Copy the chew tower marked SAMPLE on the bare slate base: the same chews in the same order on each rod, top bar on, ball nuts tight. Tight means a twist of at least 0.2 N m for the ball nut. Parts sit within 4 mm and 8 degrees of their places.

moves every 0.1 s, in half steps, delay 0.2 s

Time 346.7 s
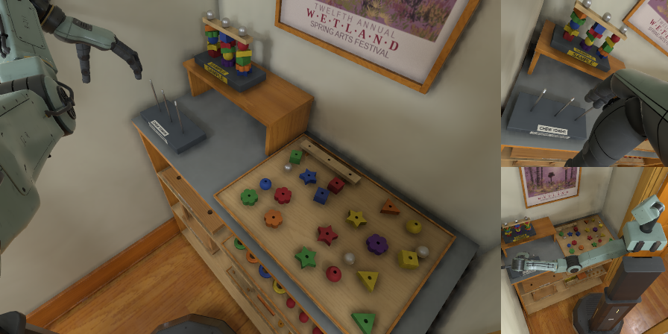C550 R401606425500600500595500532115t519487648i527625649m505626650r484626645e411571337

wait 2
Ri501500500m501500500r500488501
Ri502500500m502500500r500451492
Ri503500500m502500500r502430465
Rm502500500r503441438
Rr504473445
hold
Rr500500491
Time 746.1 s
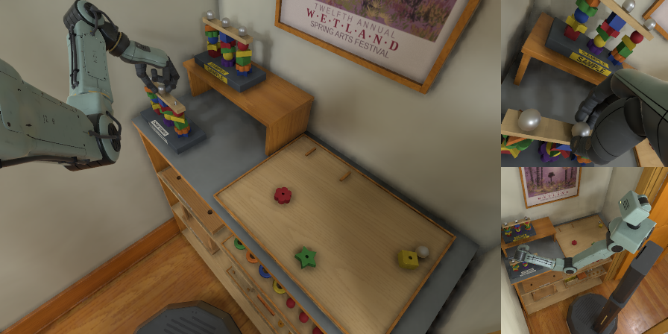C550 R428626438503600501592497540022t520535648i530576650m508576649r486552568e420594343

R502500498500422500500
R502500498500424502500
R502500500502426502500
R500500500502426502500
R500500500500428502500
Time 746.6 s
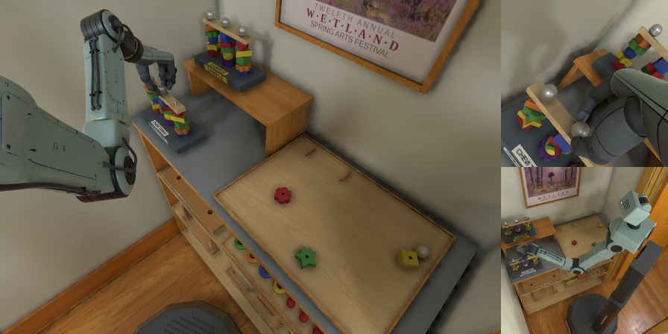C550 R428626438502600501544498590024t519535648i531577650m508578649r486552568e428603331

R502500500500428502500
R502502500500428502500
R502502500500428502500i500501500r500499502
R502500500500428502500
R502498500500428502500t500499500m500501500r500498504
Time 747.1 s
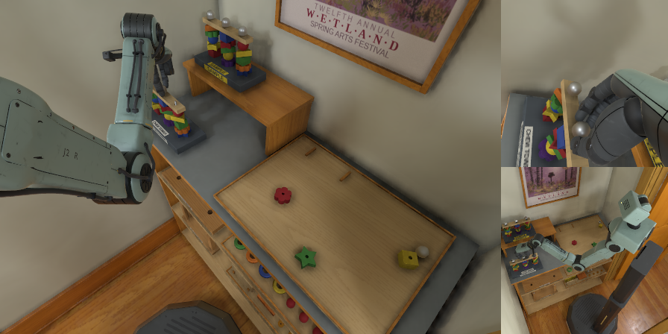C550 R428627438501600502477498597024t519535648i531577650m508578649r486552568e437605329

R500500500500426502500i500501500r501499506
R500500502498424502500t500498500r501499506
R502498502498422502500m501501500r500499506
R502498502498422502500i500501500r500499504
R502498502498422502500r500499503
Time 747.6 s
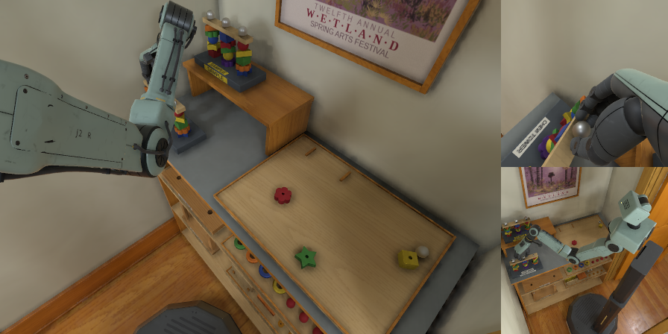C550 R428627438499600502415498552027t519533648i531579650m508579649r487549576e446595344

R500498500498428502500
R498498500498436502500r500500501
R498498500498440500500
R500498500498444500500
R500498500498450500500
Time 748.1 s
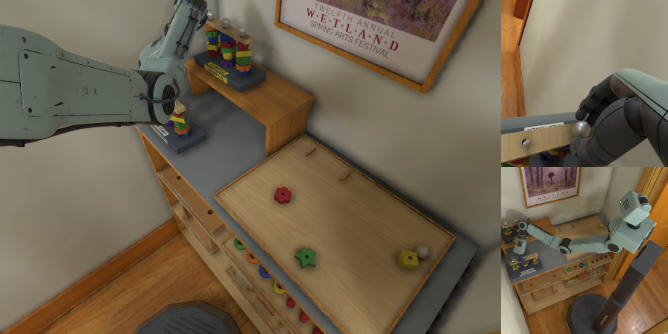C550 R428627438498600500401498488028t519533648i531580650m509579649r487548579e448576362

R500498500500458500500
R500498500500474500500
hold
hold
hold
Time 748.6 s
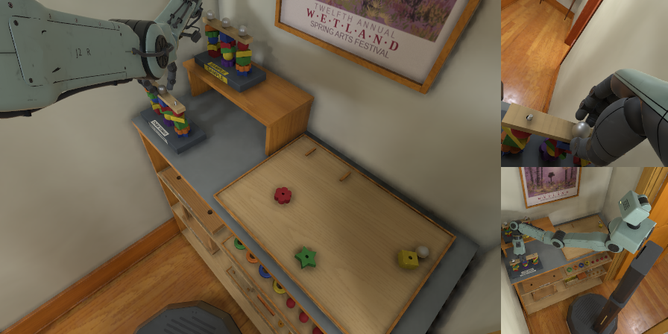C550 R428627438497600499409497458028t519533648i531580650m509579649r487548579e446563371

R500500500500504500500t500502500i500498500m500498500
R500500502500510500500t500504500i500496500m500496500
R500502500500524498500
R500500498500540500500t500499500i500501500m500501500
R500500498502552500500t501505498i500499499m499499499r500500499
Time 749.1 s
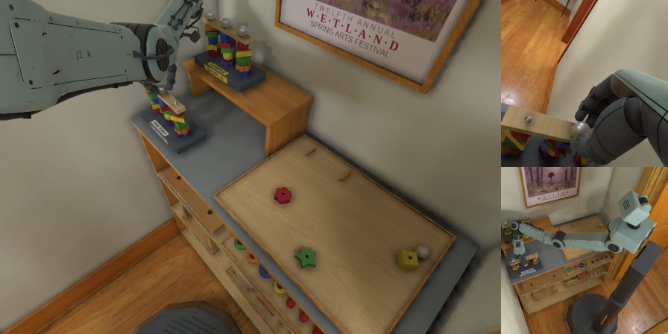C550 R428626439498600499406498467022t519535649i531577650m509576649r487548579e447567369

R500500498502556500500t502513496i499495498m499496498r500500496
R500500498500558502500t502519495i499491498m499492498
R498500498500564502500m500493498r500500496
R498500498500572500500t503516496m500493498r500500497
R496502498502576500500i499492498r500500497
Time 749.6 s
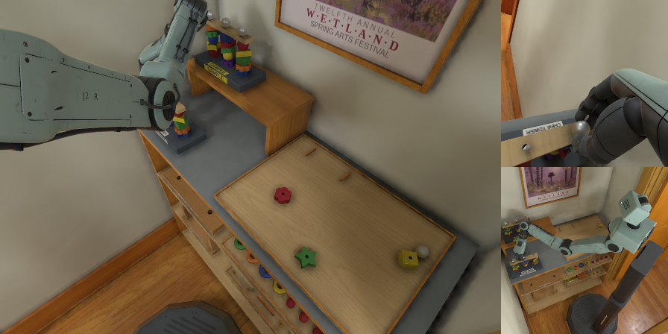C550 R429626438498600500401498514018t519538647i531576649m507575649r487548576e448582357

R496502498502578500500r500501497
R496502498500578500500r500501497
R496502500500576500500
R496502500502574498500r500501497
R496502500502572498500
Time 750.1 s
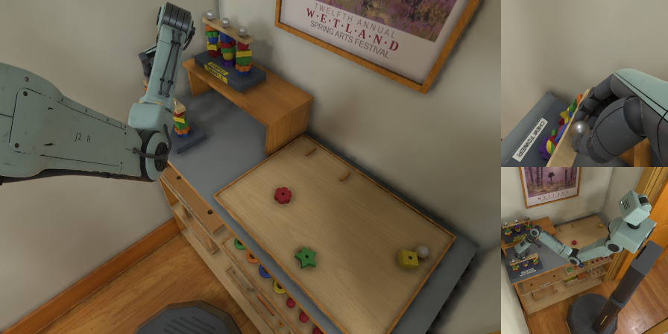C550 R429626438498600501436498577018t519538648i531576650m508575649r487549571e444599339

R496502500500572500500
R498502502500572500500t503514496i498493498r500502498
R498502502500572498500
R496502502500572498500m500495498
R498502502500572498500
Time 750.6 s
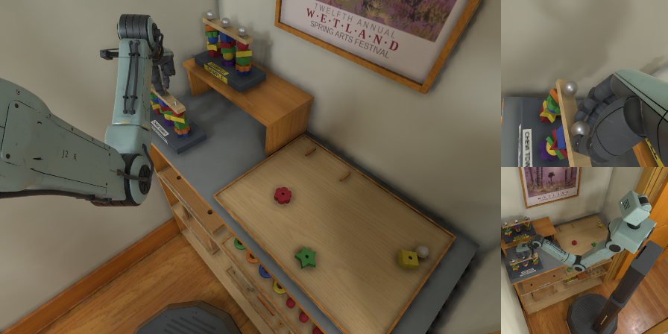C550 R428626438499600502500498600018t519538648i531576650m508575649r486551568e436605328

R498502502500572498500
R498502502500574498500
R498502504498576498500
R500502504498578498500
R500502504498578498500
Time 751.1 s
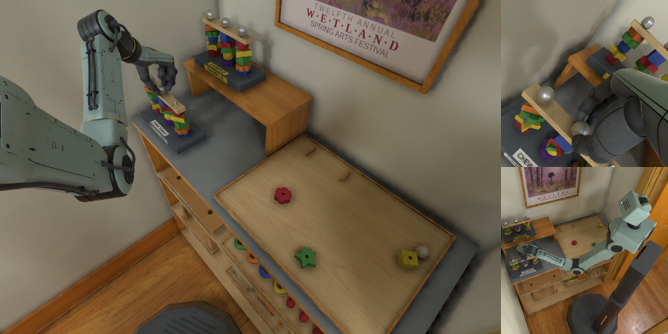C550 R428626438501600503564497577018t519538648i530576650m508575649r486552567e428603331

R500502502498570498500
R500502502498554498500
R502502502498530498500
hold
hold
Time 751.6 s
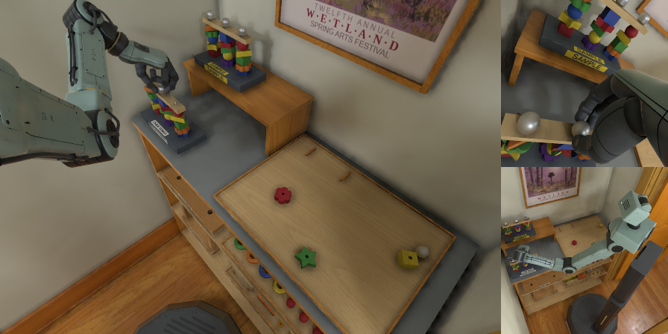C550 R428626438503600501597497525018t518538648i530576650m508575649r486552567e419592345

R502500500500496500500t503513496
R502500500500490500500t501506498i500497499m500498499
R502500500500476500500t499500500i500501500m500501500
R502500500500456500500t499500500
R502500500500438500500t500499500m500501500
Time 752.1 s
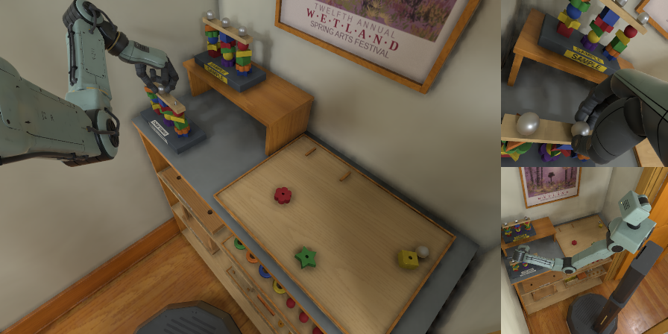C550 R428626438503600501595497530019t519537648i531576650m508575649r486552567e419593345

R502502500500426500500i500501500m500501500
R502502498500422500500t500499500i500502500m500502500
R502500498500424500500m500502500
R500500500500426500500m500501500
R500500500500426502500
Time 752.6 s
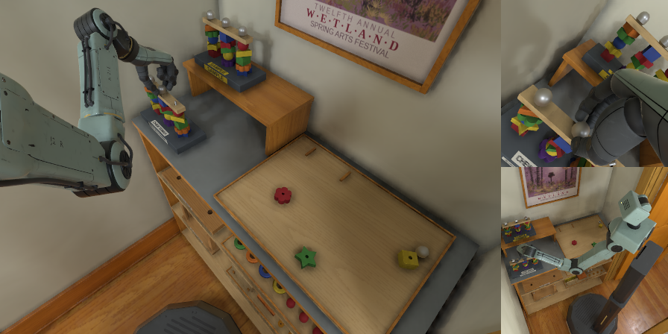C550 R428627438502600502559497581024t519535648i530578650m508577649r486552567e426602333

R500500500500428502500
R502500500502428502500
R502500500502428502500
R502500500500428502500
R502500500498428502500
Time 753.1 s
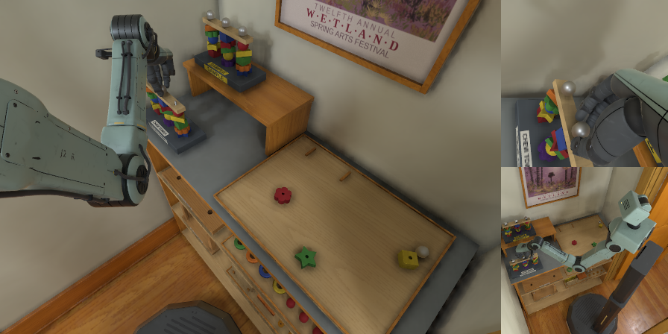C550 R428626438501600503493497600025t519534648i530579650m508578649r486552567e435605328

R502502500498428502500t500499500r500499503
R500500500500426502500m500501500r500498506
R500498502500424502500i500501500m500501501r500499506
R502498502498422502500t501499500m500502501r500499507
R500500502498420502500r500499506
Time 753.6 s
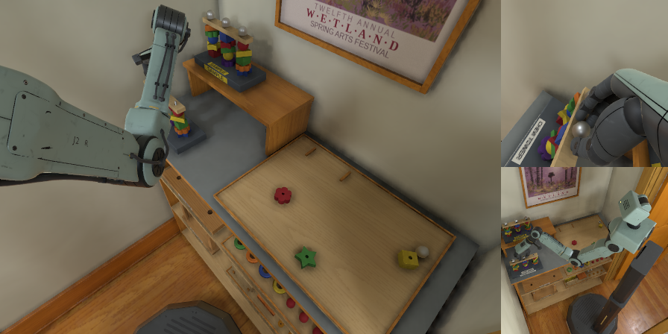C550 R428627438499600503426498567026t519534648i530579650m508579649r487550572e444598340

R500500500498420502500r500498505
R500498500498428502500r500499503
R500496500498436500500
R498496500498438500500
R500498500498442500500
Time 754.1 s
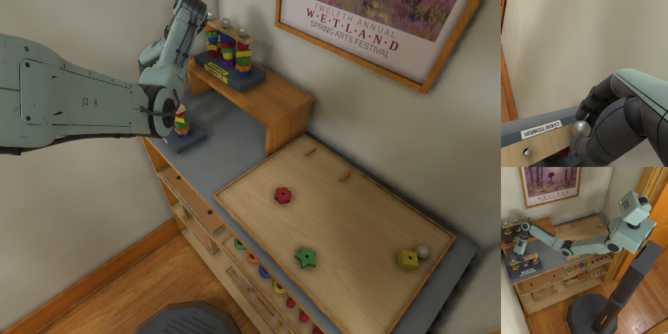C550 R429627438498600501400498508028t519533648i530580650m508580650r487549579e448585355

R500498502500450500500
R500498502500456500500
R500498500500470500500
hold
hold
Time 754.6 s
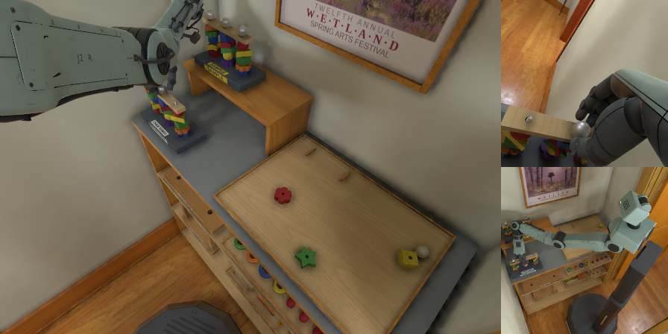C550 R428627438497600499408497460028t519533648i530580650m508580650r487549579e447566370

R500500498498504498500m501499500
R500500500498508498500t500503500i500497500m501496500
R500500500500524500500t500504500i500496500m500495500
R500500500502540500500i500496500
R500502498500552500500t500500499i500501500m500499500
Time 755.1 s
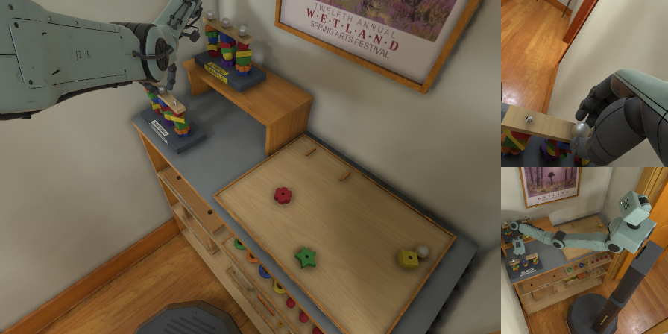C550 R428626438498600499406498467023t520535648i530577650m508576650r487549579e447567369

R500500496500558502500t501506498i500498499m500497498r500500499
R500500498502560502500t502513496i499494498m500494497r500500496
R500502498502562500500t502517496i499492498m499492497
R500502498500570500500t502516496m499492497r500500496
R498502498500578500500m500491497r500500497
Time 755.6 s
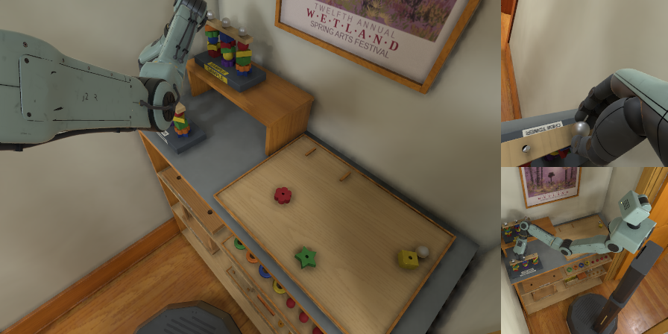C550 R429626438498600501402498520019t519537647i531575649m508575649r487549576e448586354

R498502498502578500500t502516496i499492498r500500497
R498502498502578500500r500501497
R498502500500576500500r500501497
R498502500500574500500t502514496i498493498r500501497
R498504500502572498500t502513496i498494498m499492497r500501497
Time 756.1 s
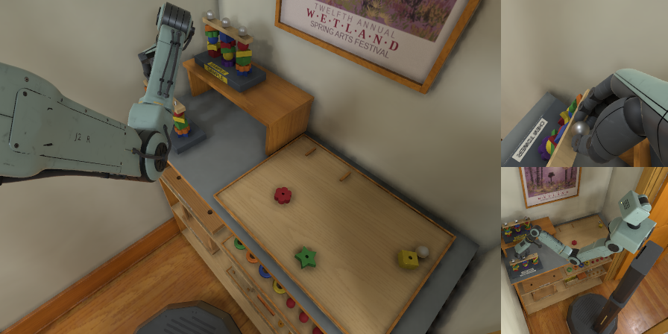C550 R429626438499600502441498581018t519538648i531575649m508575650r487550571e442601336

R498504500502572498500t502512496m499493497
R498502500500572498500t502511497i499495499r500501498
R498502502500572498500i499494498r500501499
R498502500500572498500t502513496
R498502500500572498500
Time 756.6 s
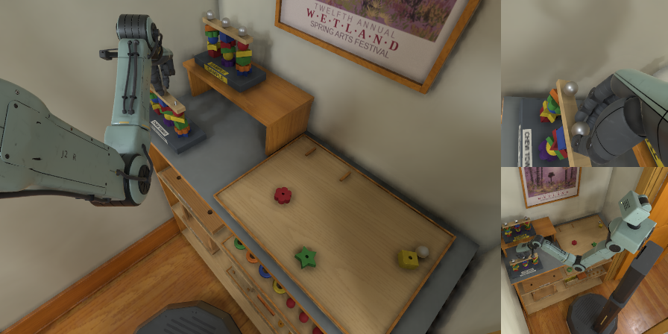C550 R428626438500600502500498600018t519538648i530575650m508575649r486551568e436605328

R500502502500572498500i499493498
R500502502500574498500t502515496m500492497
R500502502498576498500i499492498
R500502502498578498500
R500502502500578498500
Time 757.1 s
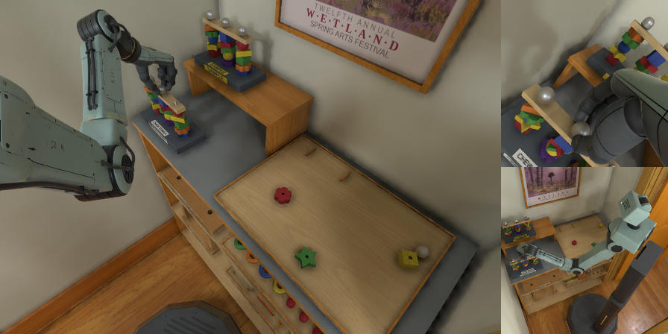C550 R428626438501600502564497577018t519538648i531575649m508574649r486552568e427603331

R500502500498570498500i499494498m500493497
R500502500498554498500t503514496
R500502500498530500500t503513496
Rm500494498
Rt503512497
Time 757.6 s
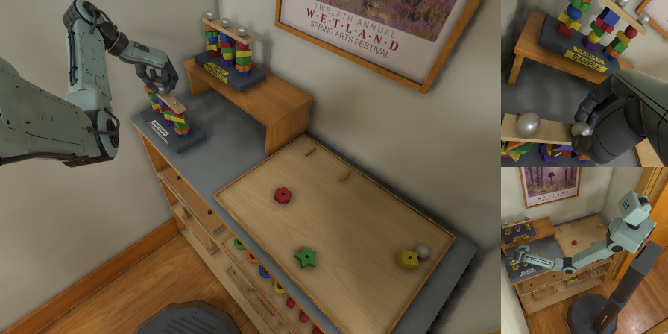C550 R428626438503600501597497525018t519538648i531575649m508574649r486552568e420593344

Rt503513496
R502502500500498498500t501509498i499496499m500496499
R500502500500496498500t500502500i500499500m500499500
R500500500500488500500t500499500i500501500m500501500
R500502500500472502500
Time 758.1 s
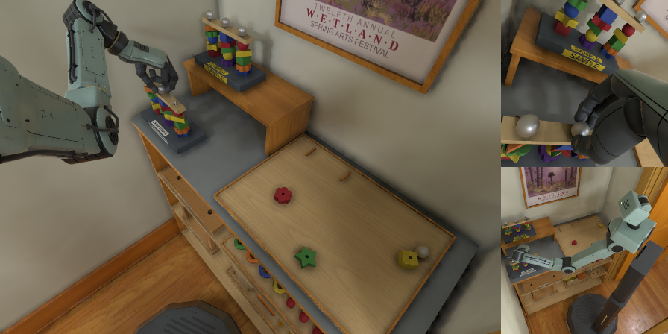C550 R428626438503600501597496525019t519537648i531575650m508575650r486552568e419592345

R500502500500452500500t500499500i500501500m500501500
R500500498500434500500t500499500i500501500m500501500
R500500498500424500500t500498500i500502500m500503500
R502500498500420500500
R502500498502422502500t500499500
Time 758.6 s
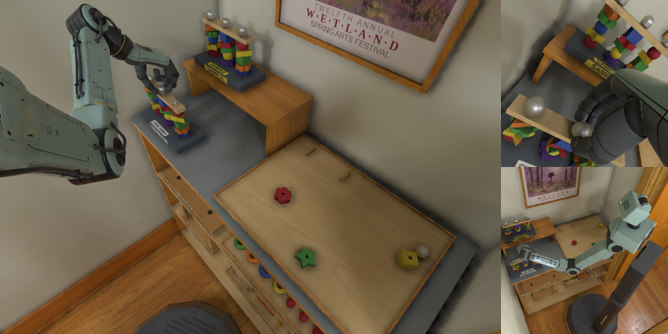C550 R428627438503600501578497563023t519535648i531577650m508577650r486552568e423599338

R502500500502426502500m500501500r500499502
R502498500500428500500t500499500i500501500r500498505
R502498500500426502500m500501500r500499506
R502500500502432502500r500499507
R504502500502440502500i500501500r500499506
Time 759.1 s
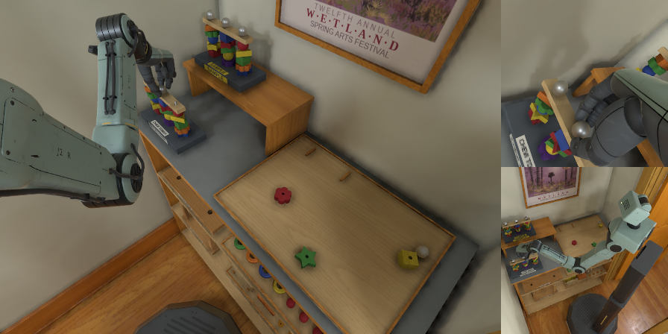C550 R428627438502600502509498600027t519533648i531579650m508580650r487550572e434605328

R502502500500456502500r500499505
R500500500500480502500r500499503
hold
hold
R500500500
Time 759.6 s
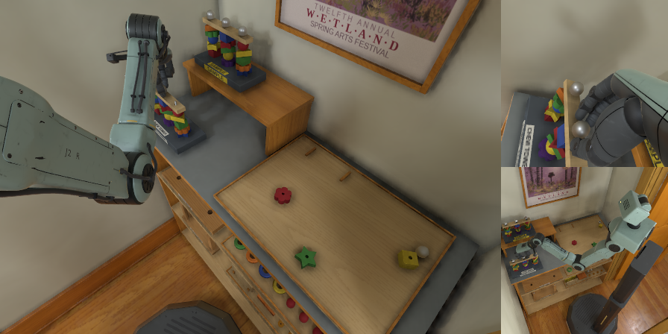C550 R428627438500600503477497597028t519533648i531580650m508580650r487548579e438605329

Rt500502500i499497500m500496500
Rt500506500i499494500m500495500
Rt500509501i500491501m500495500
Rt500503501i500501500m500494500
Rt501504499i499498499m500497499
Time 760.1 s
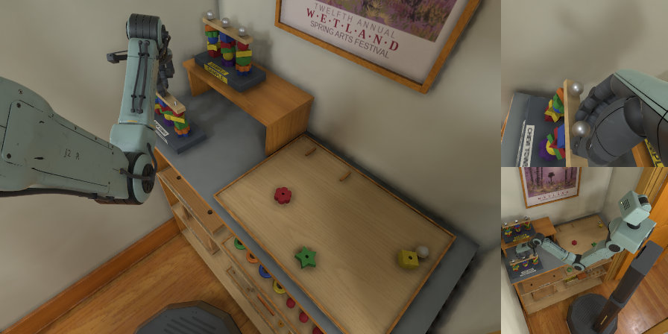C550 R428627438500600503477497597021t519536649i531576651m508576650r487548579e438605329

Rt502516494i498492497m499492496r500501497
Rt503520492i498489496m499490494r500500496
Rt502520493
R500498500500506500500t502522493i499488496m500489496r500500497
R500498500500514500500i499488497r500500497
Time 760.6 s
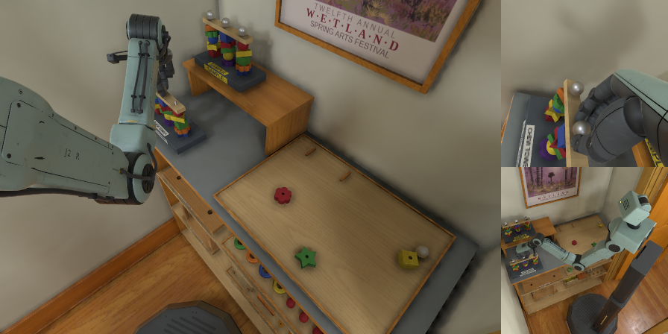C550 R428627438500600503477497597017t519538648i530575649m508574649r487548576e438605329

R500498500500528500500r500500497
R498498498500544500500r500501497
R498498498500554500500t504522493r500501497
R498498500500558500500t505523492i497488496m499488495r500501497
R498498500500558498500t505526490i497487495m499486494r500501497
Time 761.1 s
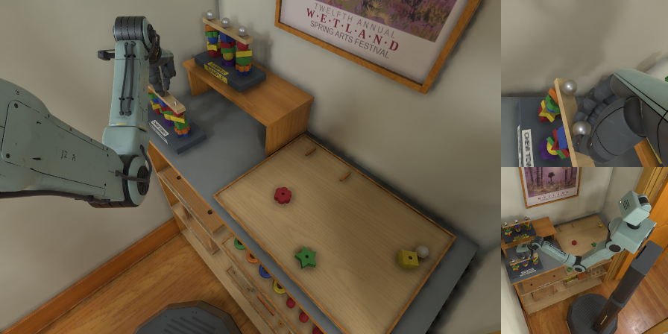C550 R428627438500600502509498600016t518539648i531574650m508574650r487549571e434605327

R498498500500556498500t506529489i497485495m499485494
R500498500500556498500t506531488i497484494m500484493r500502498
R500498500500558498500
R500498500500552500500
R500496500500540500500t507528489i497486495m499486494
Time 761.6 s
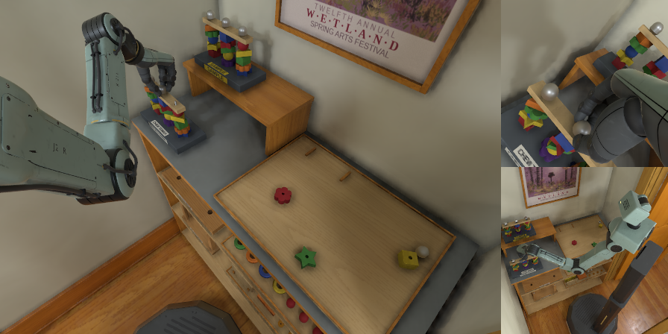C550 R428627438501600502555497583015t517539648i531574650m508573650r487551568e429604330

R500496500498526498500t507524491i498488496m499488495
R500496500498512498500t508528490i497486496m499486494
Rt508531488i497485495m499485493
hold
hold
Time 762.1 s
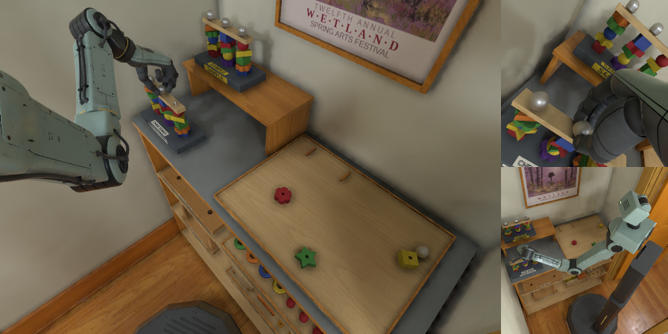C550 R428627438503600502575497566016t517539648i531573650m508574650r487552567e424601335

Rt508530488
hold
R500494498
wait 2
R500492498500488500500t505516496i498492498m500492497
R502490498500470500500t500501500i500500501m500499500
R502492498500450502500t499500500i500501500m500501500
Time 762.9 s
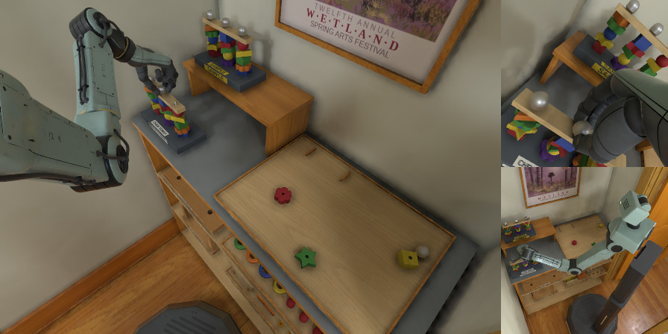C550 R428627438503600502573497569016t518539648i531574650m508574650r487552567e425601334

R500494498500434502500t499500499
R500496498500428500500i500500499m500501499
R502500498500426500500t500500499i500500499m500501499
R502504498500428502500t499496500i500504500m500505500r500500501
R502504498500428502500t500494501i499505500m500505500r500498505
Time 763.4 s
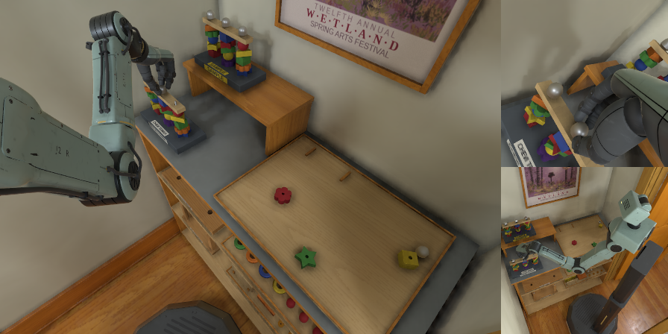C550 R428626438502600502520497598020t518537648i531576650m508576650r487552567e432605328

R502504498500428502500t501496501i499504500r500499506
R502504500500434502500i500501500m500501500r500499506
R502506500500442502500r500499506
R500504498498462502500t501500500r500499505
R500504498498484502500r500498505
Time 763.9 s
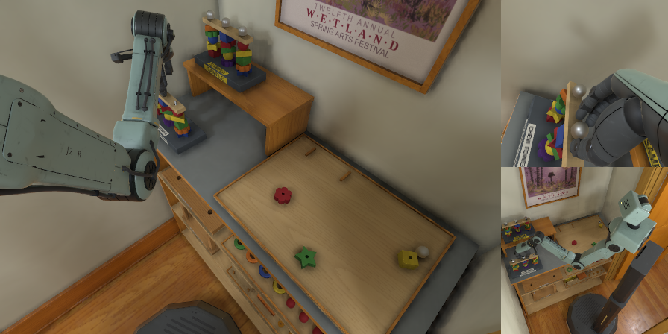C550 R428626438500600503462497593030t518532649i531581650m508581650r487550574e439604330

hold
hold
hold
hold
hold
R498504500
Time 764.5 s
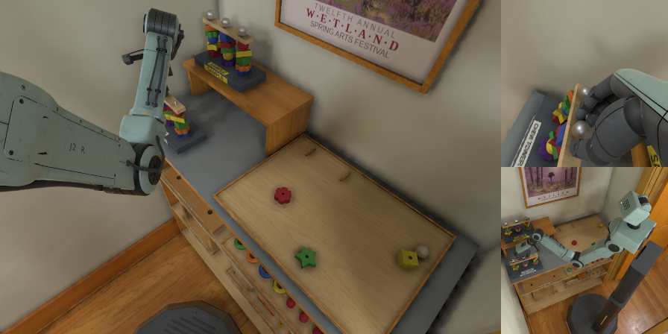C550 R429627438499600502451497587030t519532649i531580650m508581650r487548580e441602333

hold
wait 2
Rt500502500i500498500m500498500
Rt500505500i500494500m500494500
Rt500509500m500491500
Rt500505500i499494500m500495500
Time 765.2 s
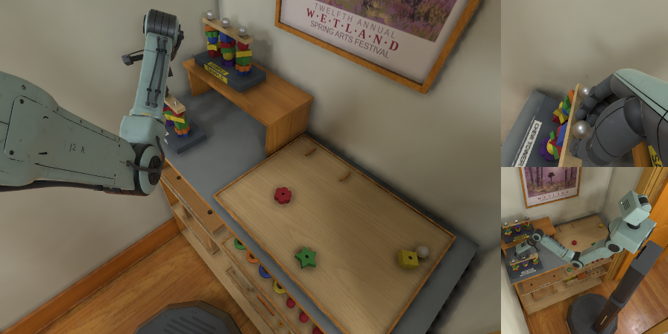C550 R428627438499600502451498587028t519532649i531579650m508580650r487548580e441602333

Rt501500500i499498500m500499500
Rt501511497i499493498m500494497r500501498
Rt503524492i498488496m499488495r500500496
Rt504533487i498484494m499484492
R500500498500502500500t503527490i498487495m499487494r500500496
R500500500500510500500t504529490i497485495m500485494r500500497
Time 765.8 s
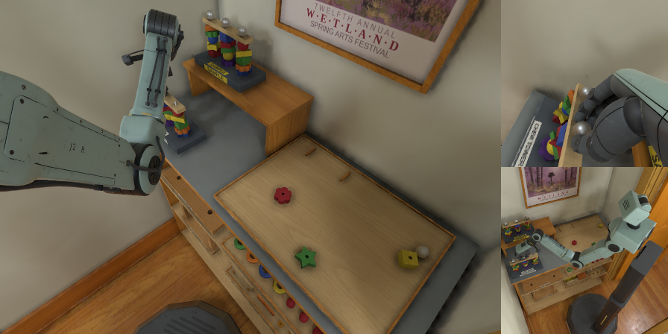C550 R428627438499600502451498587017t519538648i531574650m508574650r487548577e441602333

R500500500500522500500t504531488i497483494m499484493r500500497
R500500500500540500500r500501497
R500500500500554500500r500501497
R500500500500560500500t506531488r500501497
R500500500500564498500
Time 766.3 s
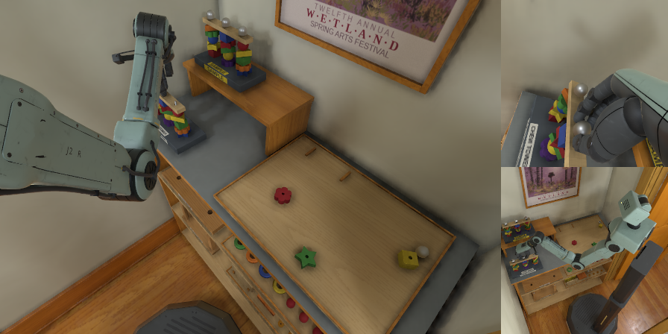C550 R428627438499600502478498598016t516539648i532573650m507574650r487549571e438604329

R500500500500564498500i496486495r500501497
R500498500502560498500t510529489
R500498500502550498500t511525491i496488495m501485493r500501498
R502498500500538500500t512527490i496486495m501484493r500502499
R502496500500522500500t513527490i497487495
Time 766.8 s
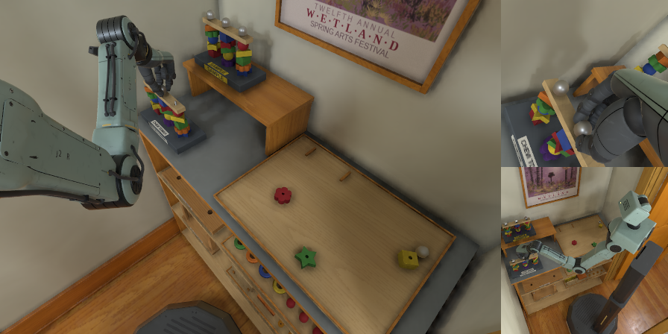C550 R428628438501600503533497594014t513540647i532571649m507574650r487550568e431605327

Rt513527490
Rt514527490
hold
R502496500500500500500t511520494i497491497m499488495
R502496500500488500500t504507498i499497499m500496498
R502494498500472500500t499500500i500501500m500501500
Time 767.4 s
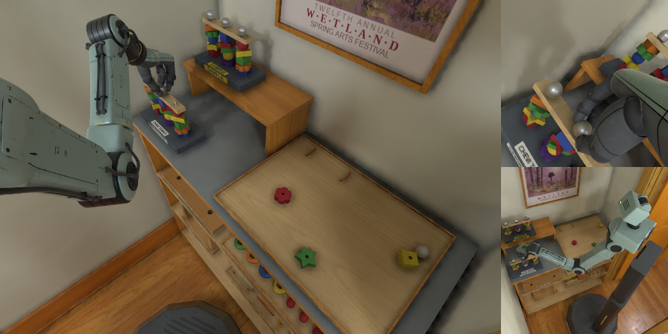C550 R428628438501600502541497591014t513540648i533571649m508574650r487552567e430605328

R502494498500454500500t500499500
R502496500500438500500
R502498500500432502500t500500499i500500499m500500499
R500500498500438502500t500498499i500501499m500503499
R500502498500452502500t502495500i499505500m500506500r500498504
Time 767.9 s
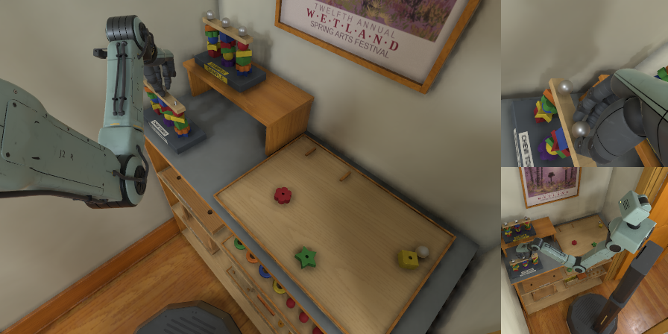C550 R428627438501600502496498600020t513537648i533575650m508576650r487552567e435605328

R500502498500476502500t504495501i498506500r500497507
Rt504497501m500502500r500497508
Rt503499501i499501500m500499500r500499507
Rr500499505
Rt502503500i499498500m500497500r500500504
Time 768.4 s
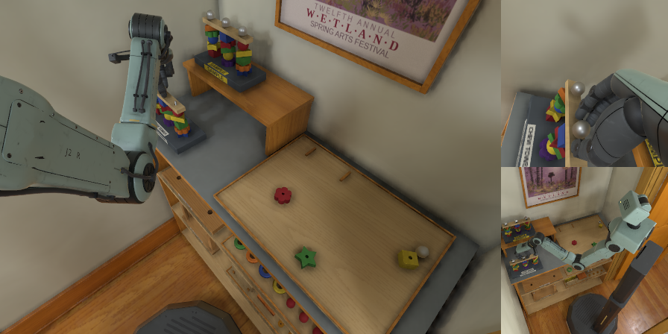C550 R428627438499600502474498597030t518532648i531581650m508581650r487549576e438604329

Rt501507500i499495500m500494500
Rt501505500i500492500
Rt501504500m500495500
Ri500499499m500498499
Rt502515496i498495498m500493497r500500498
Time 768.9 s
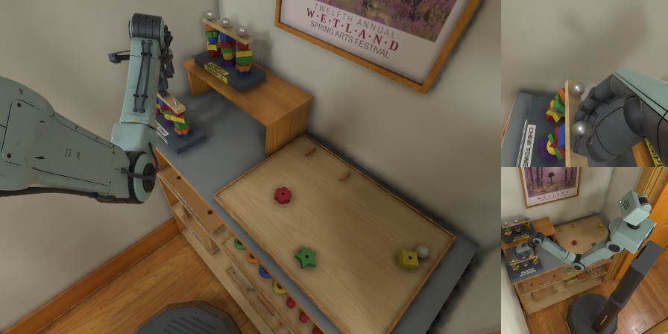C550 R428627438499600502475497597020t519536649i532575650m508576651r487549580e438604329

Rt503527490i497489496m499488494r500500496
R500500500t504531487i497485495m499485493
R500500500500502500500t504529488m499485493r500500496
R500498502500512500500t504529489i498484495m500484494r500500497
R500498502500526500500r500500497
R498500500500542498500r500501497
